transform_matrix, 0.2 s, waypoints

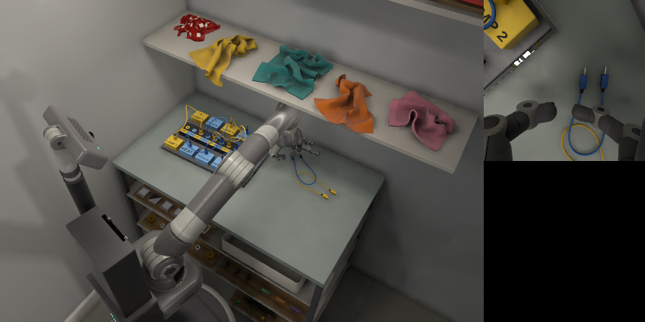R 761 61 45, 9 0 -100, 89 -45 8, 19, tips 0 -22 158, 30 124 158, 0 20 160, -30 123 159. Base. Camera -233 -691 1381, 46 48 -74, 73 -69 0
matrix: 0.453 0.887 0.092 0.761 0.891 -0.454 -0.004 0.061 0.039 0.084 -0.996 0.045; gripper: 0.019; thumb: 0.000 -0.022 0.158; index: 0.030 0.124 0.158; middle: 0.000 0.020 0.160; ring: -0.030 0.123 0.159
base: 0.000 0.000 0.000

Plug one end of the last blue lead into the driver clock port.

matrix: 0.448 0.887 0.111 0.798 0.894 -0.448 -0.022 0.066 0.031 0.109 -0.994 0.038; index: 0.030 0.126 0.156; ring: -0.030 0.126 0.155
